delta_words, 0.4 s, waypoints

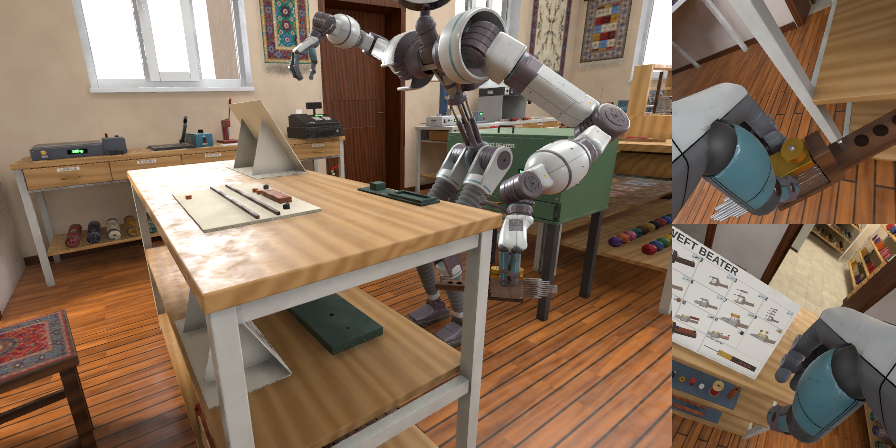R -131 -163 1814, 1 100 1, -91 1 -42, 30, tips 21 33 153, 30 83 154, 6 83 154. L 444 450 937, 0 100 0, 38 0 93, 18, tips 22 -38 153, 29 -76 155, 6 -77 154. Camera 1034, -1 29 96, 100 4 0

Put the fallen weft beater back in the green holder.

R away 1 tipaway 0 close 1t500500500i500500500m500500500 L left 33 up 144 near 65 cw 17 close 15t503469488i500523491m501511495
